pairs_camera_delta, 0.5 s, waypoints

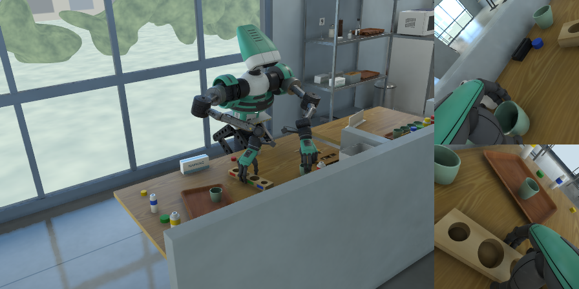R 159 158 1885, 13 89 44, -74 38 -55, 63, tips 15 7 125, 24 86 126, 6 84 125, -10 40 66, -22 39 60. L 431 111 1907, 6 95 31, -4 -31 95, 58, tips 15 -10 125, 24 -85 126, 6 -81 125, -10 -40 66, -21 -39 59. Base. Camera 913, -6 -92 -39

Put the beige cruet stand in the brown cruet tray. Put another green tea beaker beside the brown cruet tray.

R: position x=+0 y=+0 z=+0 grip=-8 thumb thumb_x=+0 thumb_y=+5 thumb_z=+0 index index_x=+0 index_y=-7 index_z=+0 middle middle_x=+0 middle_y=-4 middle_z=+0 ring ring_x=+0 ring_y=+0 ring_z=+0 little little_x=+0 little_y=+0 little_z=+0 | L: position x=+0 y=+0 z=+0 grip=-13 thumb thumb_x=+0 thumb_y=-5 thumb_z=+0 index index_x=+0 index_y=+8 index_z=+0 middle middle_x=+0 middle_y=+7 middle_z=+0 ring ring_x=+0 ring_y=+0 ring_z=+0 little little_x=+0 little_y=+0 little_z=+0 | base forward=+0 left=+0 turn_left=+0.0
